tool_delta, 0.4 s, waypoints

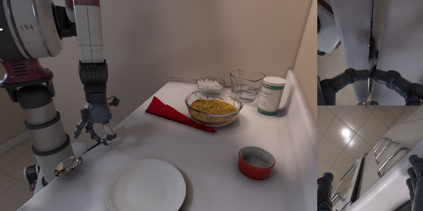R -476 373 229, 0 100 0, 94 0 33, 126, tips 0 -75 145, 23 74 147, 0 74 147, -23 74 147. L -204 391 513, -7 99 -10, 83 0 -55, 4, tips 0 14 129, 23 -94 136, 0 -8 129, -23 -94 136. Camera 426, -2 46 89, 100 4 0

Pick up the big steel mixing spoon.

R500500500 L573595393490500451496t500498498i500500500m500503498r500499500
